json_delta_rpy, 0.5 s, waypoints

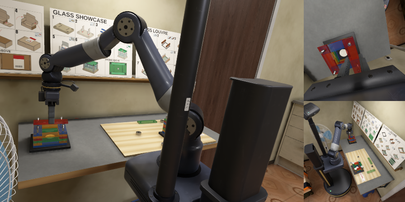R 423 383 126, -7 1 -100, -99 8 7, 29. Base. Camera -428 488 463, 80 -54 -26, -52 -84 14

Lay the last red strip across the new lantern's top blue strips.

{"arm": {"position": {"x": 0.2, "y": 0.6, "z": -10.8}, "grip": 0.17}, "base": {"forward": 0.1, "left": 0.0, "turn_left": 0.0}}
